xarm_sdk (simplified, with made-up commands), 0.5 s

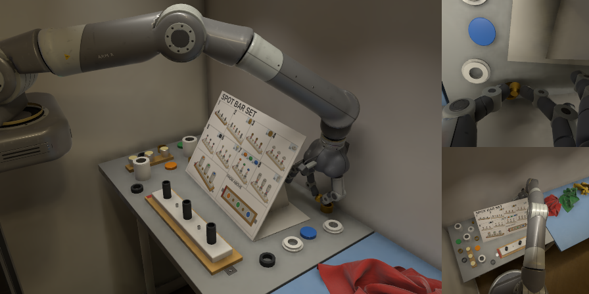R 742 -273 72, 9 19 -98, -6 98 19, 14, tips 0 -21 175, 30 95 177, 0 17 177, -30 94 177. Camera 76 -922 664, 43 78 -45, 87 -49 -2
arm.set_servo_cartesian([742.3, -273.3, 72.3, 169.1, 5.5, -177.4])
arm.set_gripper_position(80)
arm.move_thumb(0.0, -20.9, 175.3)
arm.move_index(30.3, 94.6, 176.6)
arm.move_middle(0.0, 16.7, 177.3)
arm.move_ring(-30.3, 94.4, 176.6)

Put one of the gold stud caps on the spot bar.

arm.set_servo_cartesian([659.7, -359.8, 104.7, 168.6, -0.5, -213.4])
arm.set_gripper_position(0)
arm.move_thumb(0.0, -15.0, 173.3)
arm.move_index(30.3, 94.4, 176.7)
arm.move_middle(0.0, 8.2, 174.4)
arm.move_ring(-30.3, 94.3, 176.7)
